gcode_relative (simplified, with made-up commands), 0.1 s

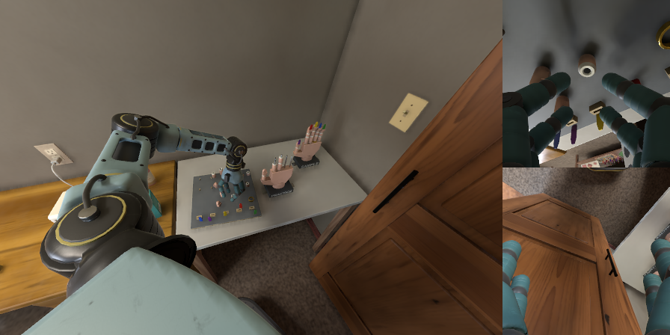R 398 -189 605, 0 0 -100, 0 100 0, 112, tips 19 -66 131, 19 66 131, -19 66 131, -19 -66 131. L 387 387 54, -30 -6 -95, 18 -98 0, 27, tips 18 21 131, 19 -22 131, -19 -21 131, -19 21 131. Base. Head 39 46. Camera 116 52 651, 54 44 -72, 63 -78 0

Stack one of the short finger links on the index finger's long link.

T2 G91 G1 X-0.1 Y0.1 Z-5.0 A0.4 B0.4 C0.0 S27.2
